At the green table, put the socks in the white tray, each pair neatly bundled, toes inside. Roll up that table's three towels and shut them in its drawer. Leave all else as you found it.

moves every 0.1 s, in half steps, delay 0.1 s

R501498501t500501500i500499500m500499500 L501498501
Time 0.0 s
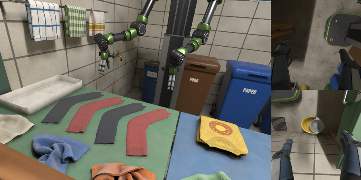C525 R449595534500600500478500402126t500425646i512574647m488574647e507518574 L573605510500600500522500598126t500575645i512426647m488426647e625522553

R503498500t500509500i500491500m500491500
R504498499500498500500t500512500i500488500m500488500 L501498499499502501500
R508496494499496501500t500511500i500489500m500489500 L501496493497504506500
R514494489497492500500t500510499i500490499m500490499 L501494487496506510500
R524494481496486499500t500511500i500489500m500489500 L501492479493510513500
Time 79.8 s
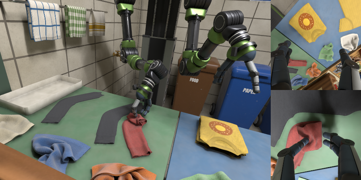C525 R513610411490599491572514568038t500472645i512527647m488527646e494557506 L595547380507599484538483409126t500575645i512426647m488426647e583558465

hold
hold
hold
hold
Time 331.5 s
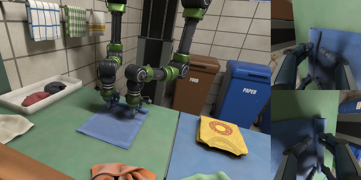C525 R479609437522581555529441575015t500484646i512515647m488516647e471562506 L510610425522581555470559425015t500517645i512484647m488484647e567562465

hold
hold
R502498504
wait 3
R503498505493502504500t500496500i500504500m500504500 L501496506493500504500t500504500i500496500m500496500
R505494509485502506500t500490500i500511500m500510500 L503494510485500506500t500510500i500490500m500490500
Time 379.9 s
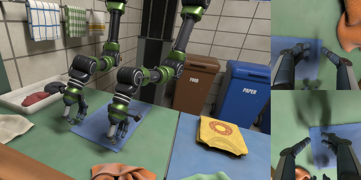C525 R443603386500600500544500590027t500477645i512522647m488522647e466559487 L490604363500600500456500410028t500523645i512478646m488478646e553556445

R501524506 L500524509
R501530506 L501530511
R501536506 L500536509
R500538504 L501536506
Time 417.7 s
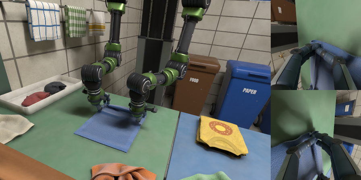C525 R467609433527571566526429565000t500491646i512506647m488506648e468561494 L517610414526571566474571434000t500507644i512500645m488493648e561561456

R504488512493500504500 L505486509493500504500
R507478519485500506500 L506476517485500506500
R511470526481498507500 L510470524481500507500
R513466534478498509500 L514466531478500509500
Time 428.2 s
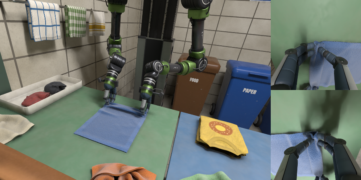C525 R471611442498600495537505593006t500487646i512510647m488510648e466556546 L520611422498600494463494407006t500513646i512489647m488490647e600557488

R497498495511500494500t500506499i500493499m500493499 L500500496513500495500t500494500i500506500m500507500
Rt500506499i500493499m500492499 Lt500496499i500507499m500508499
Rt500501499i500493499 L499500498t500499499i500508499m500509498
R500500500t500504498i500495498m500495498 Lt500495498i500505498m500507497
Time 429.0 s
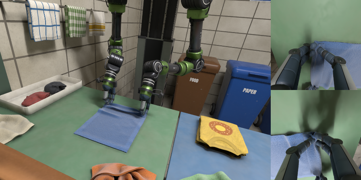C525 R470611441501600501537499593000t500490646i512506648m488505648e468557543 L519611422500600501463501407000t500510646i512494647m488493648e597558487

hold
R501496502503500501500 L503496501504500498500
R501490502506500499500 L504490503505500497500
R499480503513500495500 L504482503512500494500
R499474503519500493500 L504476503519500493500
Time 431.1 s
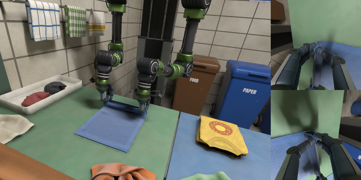C525 R469604439517589541533455583000t500491646i512506648m488505648e471562515 L519605420517589542467545417000t500509646i512493647m488493648e575562472

R487500471536500486500 L489498470536500486500m500513494
R486500464536500486500 L487500466536500486500
R486504464534500487500 L488504463534500487500
R486506464530500489500 L486508464530500489500
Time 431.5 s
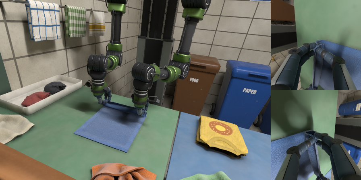C525 R467605434523578558529437572000t500491646i512506648m488506648e469562500 L517605415523578558471563428000t500508645i512493648m488493648e565561461

R485510467524500490500 L486510464524500490500
R485512467517500494500 L487512466517500494500
R486516469511500494500 L488516468509500495500
R488518472 L491518473505500497500
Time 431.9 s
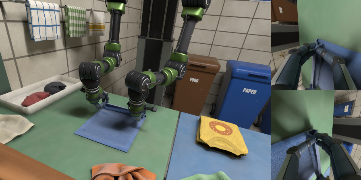C525 R465606429527569567526428564000t500491646i512506648m488506648e467559488 L515607409526569567475572436000t500508645i512493648m488493648e558559451

R492516480 L494516480
R495512487 L495512487
hold
hold
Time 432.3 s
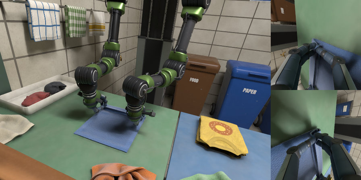C525 R464609426528568568525427564000t500491646i512506648m488506648e467558485 L514609406527568568475573437000t500508645i512493648m488493648e556558448

hold
hold
R501500502495500503500 L500498500495500503500
R500500500491500505500 L500500500489500506500
R500500500486500507500 L500500500485500506500
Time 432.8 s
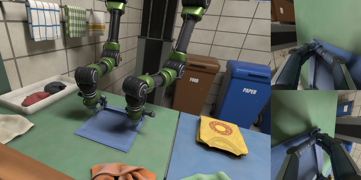C525 R464609426527570566526429565000t500491646i512506648m488506648e467559486 L513609406526570566474571435000t500508645i512493648m488493648e557558449

R500500500484500508500 L501500502483500506500
hold
R501500502
hold
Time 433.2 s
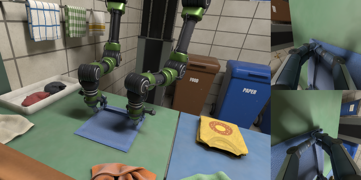C525 R464609425524575561528434570000t500491646i512506648m488506648e468560489 L513609406524575561472566430000t500508645i512493648m488493648e559559452

L500500500
hold
hold
R500498500490500503500t500511495i500491495m500490495 L500500500490500503500t500490496i500509496m500511495
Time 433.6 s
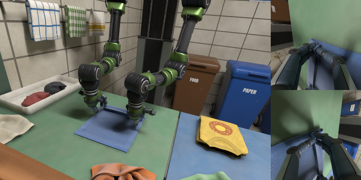C525 R464609425524575561528434570000t500491646i512506648m488506648e468560489 L513609406524576561472566430000t500508645i512493648m488493648e559559452

R499500498481500507500t500504497i500498497m500498497 L499500498481500507500t500497498i500502498m500503497
R501500497472500510500t500495499i500506498m500507498 L499500498472500512500t500505500i500494499m500495498
R501500497468500512500t500492500i500509499m500509499 L499498498468500512500t500508500i500492499m500492498
R500500496466500513500t500491501i500509500m500509500 L499500498466500513500t500509500i500492499m500492498
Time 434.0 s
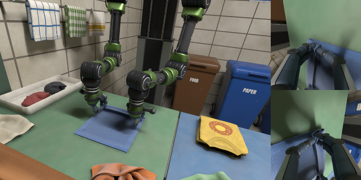C525 R464610424521583551531445577006t500488645i512511646m488511646e469561495 L513610405520584551469555422006t500512645i512489647m488489647e562561457

R498500496470500511500t500495501m500506500 L496500497470500511500t500505500m500494500
R499500498478500509500i500502500m500502500 L498500496478500509500i500498500m500498500
hold
Rt500501500
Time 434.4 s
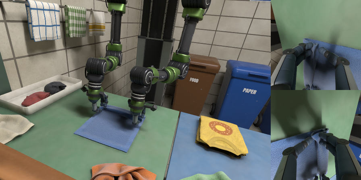C525 R463610423516591539534458584016t500483646i512516646m488516647e470562502 L513610404515591539467542416016t500517645i512484646m488484646e566562462

hold
hold
hold
R500496500 L501496502
R500494500496500502500 L500492500496500502500
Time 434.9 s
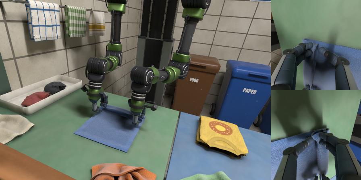C525 R463610423516591538534458584015t500484646i512516646m488516647e470562502 L512610404515591538467541415016t500517645i512484646m488484646e566562462

R498486496491500505500 L499486498490500503500
R499480498483500506500 L499480498483500506500
R501474502474500511500 L499474503473500509500
R504470507466500513500 L504472507466500513500
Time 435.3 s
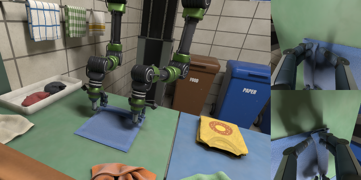C525 R463608423513593533535464587015t500484646i512516646m488516647e470562505 L512608403513593533466536413016t500517645i512484646m488484646e568562465

R506474512463500515500 L504474512463500515500
R506480515464500514500 L507480514464500514500
R507488519468500512500 L507486519469500514500
R509492522474500511500 L509492522474500511500
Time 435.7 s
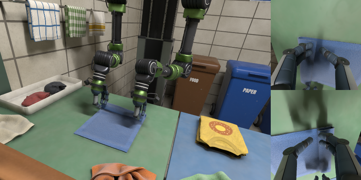C525 R463604424506599514537484592015t500484646i512516646m488516647e471562518 L513604404506599514464515408016t500517645i512484646m488484646e577562474

R511496530478500509500 L510496528478500509500
R514498536481498507500 L514498536481500507500
R516498539485500506500 L516498539485500506500
R516498539488500504500 L517498541488500504500
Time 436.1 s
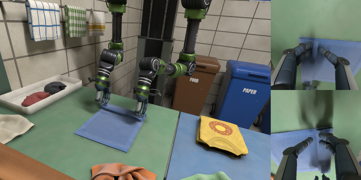C525 R465604428501600502537498593015t500484646i512516646m488516647e470561530 L514604408501600502463502407016t500517645i512484646m488484646e585561481

R512500532 L514500531493500504500
R510500524496500502500 L509500522
L506500512
hold
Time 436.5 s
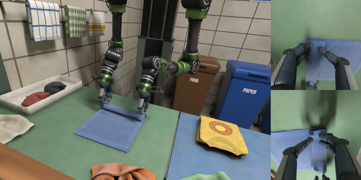C525 R467604433499600498537502593015t500484646i512516646m488516647e469559536 L516604413499600498463497407016t500517645i512484646m488484646e590560484

hold
hold
R502502508504500498500t500495500i500504500m500504500 L502502508504500498500t500505500i500495500m500495500
R505506513507500496500t500493500i500506500m500507500 L504506512507500496500t500506500i500493500m500493500
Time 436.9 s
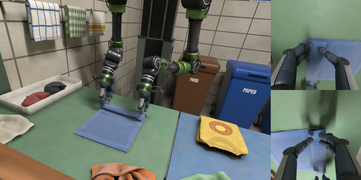C525 R467604433499600498537502593016t500483646i512517646m488516647e469559536 L516604414499600498463498407017t500518645i512484646m488484646e591560484

R505512513507500496500i500506500 L505512513507500496500
R506518511505500497500 L504520512505500497500t500503500
R504526507 L504526507
R502532504 L502532504
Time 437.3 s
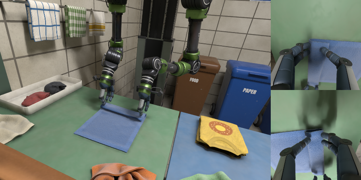C525 R468606435501600502537498593028t500477646i512522646m488522647e469559536 L517607416501600501463502407029t500523645i512478646m488477646e591560484

R501530502 L501530502
R501526502 L501526502
R501516502498500501500
L501508502
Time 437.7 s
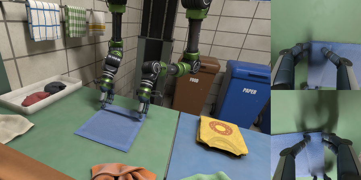C525 R468611435501600502537498593028t500477646i512522646m488522646e469559536 L517611416501600502463502407029t500524645i512477646m488477646e591560484

R499504503
hold
hold
Rt500499500i500501501
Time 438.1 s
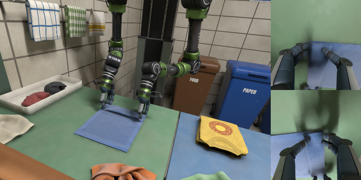C525 R468611435501600501537499593029t500476646i512523647m488522646e469559537 L517611416501600501463502407029t500524645i512477646m488477646e591560484

hold
R500500500502500499500t500505500i500496500m500496500 L499500498t500496500i500505500m500504500
R498500496i500495500 L498500496502500499500
R496500493504500498500t500505500i500494500m500496500 L498500492504500498500t500496500m500504500
R496500493504500498500t500505500i500495500m500495500 L498498492t500496500i500505500m500504500
R498498492506500499500t500505500i500495500 L496498493506500499500t500496500i500505500m500504500
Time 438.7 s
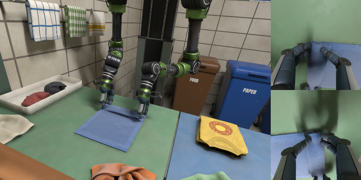C525 R468611434501600502537497593020t500481646i512518647m488518646e470559535 L517611415501600502463503407021t500520645i512482646m488481646e590560484

R498498492508500498500t500505500i500494500m500495500 L496498493506500499500t500496500i500505500m500504500
R498498492508500498500t500506500i500494500m500495500 L496498493508500498500t500496500i500505500m500505500
R496498493509500495500t500506500i500494500m500495500 L498498492509500495500t500496500i500505500m500505500
R496498493509500495500t500507499i500493499m500495500 L497498495509500495500t500496500i500505500m500505500
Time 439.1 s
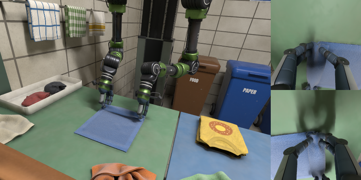C525 R467611433502600506537493593012t500485646i512515648m488514647e470560531 L516611414502600506463506407013t500516645i512487647m488484647e587561482

R497498495509500495500t500502499i500491499m500494500 L499500494509500495500t500495500i500505500m500506500
R498500496508500498500i500496498m500493499 L498500496508500498500t500495500i500506499m500506499
Rm500493499 Lt500495500i500506499m500507499
Rm500492499 Lt500499500i500507499m500507499
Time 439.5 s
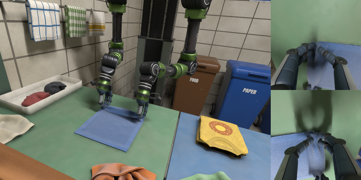C525 R467611432504599511537488592010t500485647i512513648m488511648e471561528 L516611413504599511464512408007t500513646i512490647m488488647e584561480

Li500507499m500507499
Rm500492499 Li500508499m500508499
Li500508499m500508499
Rt500507497i500496498m500494497 Lm500508499
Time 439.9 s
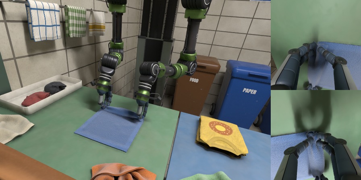C525 R467611432504599512537487592007t500485646i512512647m488507648e471561528 L516611413504599512464512408005t500514647i512493648m488491648e584561480

R500500500t500511495i500493497m500491495 Lt500496499i500505498m500504498
Rt500513495i500491497m500489495 Lt500491496i500508496m500507496
Rm500490495 Lt500486495i500511495m500510495
R501500502 Lt500485494i500513494m500512495
R504498507496500500500 L504500507496500500500
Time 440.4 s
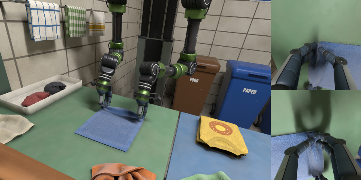C525 R467611432504599512537487592003t500488645i512510646m488506647e471561528 L516611413504599512464512408002t500513646i512495648m488493647e584561480

R506496515490500503500 L507498514490500503500
R508494520487500505500 L509496522487500505500
R507492523485500506500 L510494524485500506500
R507492519 L508494520
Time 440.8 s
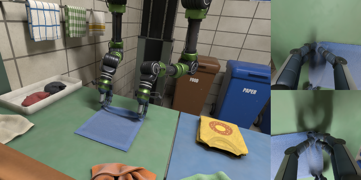C525 R468610434503600506537494593002t500488645i512509646m488506647e470560533 L517610415502600506463506407002t500513646i512495648m488494647e588560483

R504496512493500504500
hold
hold
hold
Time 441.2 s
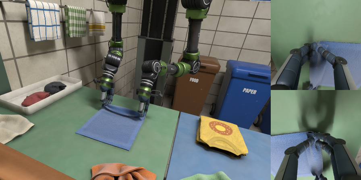C525 R468609436501600503537497593002t500488645i512509646m488506647e469559536 L517610416501600503463504407002t500513646i512495648m488495647e590560484

hold
R502500504t500509496i500495497m500493496 L502500504498500501500t500488495i500510495m500508496
R503500505498500501500t500499499i500504500m500504499 L503500505496500502500t500499498i500497498m500496499
R504502507t500487500i500515501m500518500 L504502507t500512500i500482499m500482500
R503502510496500502500t500482501i500519501m500523500 L505502509496500502500t500517500i500478499m500477500
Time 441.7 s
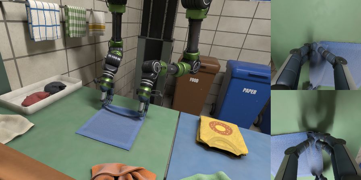C525 R468609436501600503537497593005t500487645i512511646m488508646e469559537 L517610417501600502463502407005t500514646i512493647m488492647e591560485

R503502510t500483501i500517501m500520500 L505502509496500502500t500518500i500478499m500478499
R503502510496500500500t500491500i500509500 L505502509t500509499i500488499m500488499
Li500495500m500496500
R502500504m500501500 L502500504498500501500
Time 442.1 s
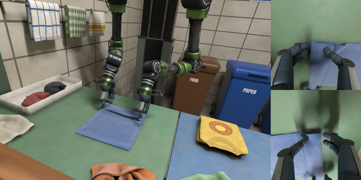C525 R469610437500600501537499593042t500470645i512529647m488529646e469558539 L518610418500600501463501407043t500531645i512471646m488470646e593559486

hold
hold
hold
R501504502493500504500 L501504502494500501500
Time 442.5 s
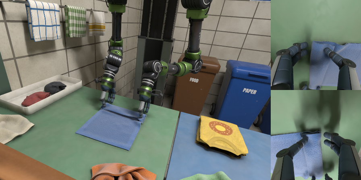C525 R469610437501600500537500593043t500469645i512529647m488529646e469558540 L518610418500600500463500407044t500531645i512471647m488470647e594559486

R502508504488500506500 L502508504487500505500
R503512505482500509500 L503512505481500507500
R503512505481500507500 L503512505481500507500
R502508504485500506500 L502510504485500506500t500500501
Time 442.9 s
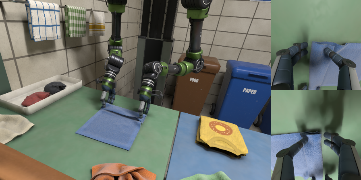C525 R469611438497600492537508592043t500469645i512529647m488529646e467557544 L518612418497600492463491407044t500531645i512471647m488470647e598558487

hold
R500502500 Lt500499501
hold
hold
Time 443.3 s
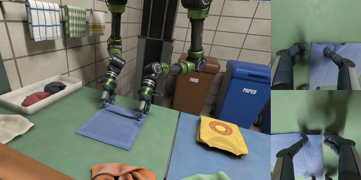C525 R469612438495599488537512592043t500469645i512529647m488529646e466556546 L518612418495599488464487408043t500530646i512471647m488470647e600557488

hold
R499500498t500504500i500495500m500495500 L499500498t500494500i500505500m500506500
R497498495 L497500495
R497498490t500504500i500495500m500495500 L495498491502500499500t500494500i500505500m500506500
R497498490504500498500t500504500i500495500m500495500 L495498491504500498500t500494500i500506500m500506500
